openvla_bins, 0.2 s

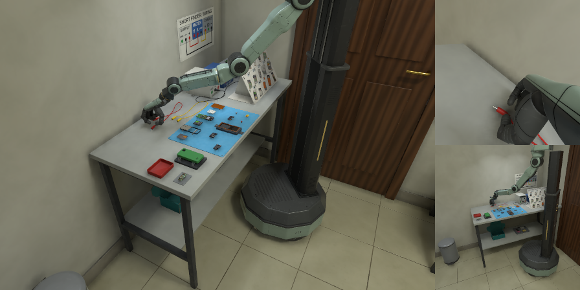R -352 -111 1610, -3 88 47, -95 -17 25, 13, tips 22 34 129, 24 79 130, 8 52 89, -13 49 80. Base. Camera 1668, -1 -81 -59

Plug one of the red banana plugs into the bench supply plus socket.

128 136 133 127 129 128 29 128 128 128 128 128 128 128 128 128 128 128 128 128 128 128
